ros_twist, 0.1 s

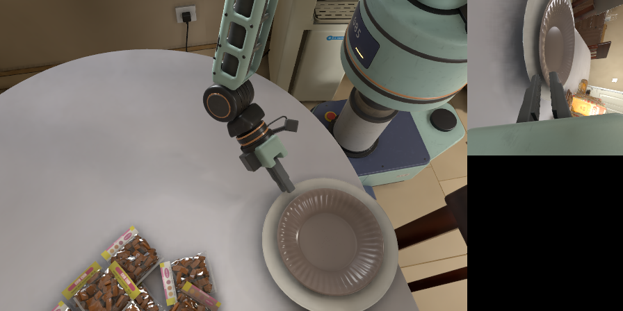R 434 367 55, -42 73 -54, -27 47 84, 13. Camera 613 598 785, -10 -41 -90, -98 19 2

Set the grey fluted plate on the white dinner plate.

twist: {linear: {x: 0.061, y: -0.092, z: 0.129}, angular: {x: 0.00, y: 0.00, z: -0.02}}
gripper: {position: 0.013}
